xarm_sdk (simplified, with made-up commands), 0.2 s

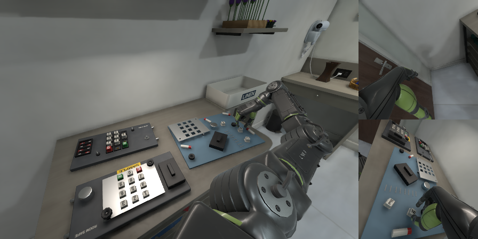R 121 -714 50, 0 0 -100, 86 52 0, 12, tips 15 28 124, 15 65 125, 6 43 74, -10 40 66, -22 38 59. L 384 443 227, 0 0 -100, -100 0 0, 96, tips 15 12 123, 21 -106 124, 4 -106 125, -13 -107 122, -28 -104 102. Base. Head -54 35. Camera 70 -72 476, 48 -66 -58, -81 -58 0
right.set_servo_cartesian([121.0, -713.8, 49.7, -180.0, -0.2, 121.2])
right.set_gripper_position(102)
right.move_thumb(15.3, 27.7, 124.0)
right.move_index(15.0, 65.3, 125.5)
right.move_middle(6.5, 43.3, 73.9)
right.move_ring(-10.0, 40.4, 66.2)
right.move_little(-21.5, 38.5, 59.5)
left.set_servo_cartesian([383.5, 443.4, 227.1, -180.0, 0.0, -89.9])
left.set_gripper_position(850)
left.move_thumb(15.0, 12.0, 123.1)
left.move_index(21.1, -105.6, 124.2)
left.move_middle(4.0, -106.2, 125.3)
left.move_ring(-12.6, -106.9, 121.5)
left.move_little(-28.1, -104.4, 102.2)
base.move(0.0, 0.0, 0.0)
head.move(-54.3, 35.2)

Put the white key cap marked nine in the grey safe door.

right.set_servo_cartesian([121.0, -713.7, 41.7, -180.1, -0.2, 120.2])
right.set_gripper_position(106)
right.move_thumb(15.3, 28.1, 124.4)
right.move_index(15.0, 66.3, 125.5)
right.move_middle(6.4, 43.2, 73.9)
right.move_ring(-10.1, 40.6, 65.7)
right.move_little(-21.3, 38.5, 59.6)
left.set_servo_cartesian([383.3, 443.6, 227.2, -180.1, -0.1, -90.0])
base.move(0.0, -0.2, 0.0)
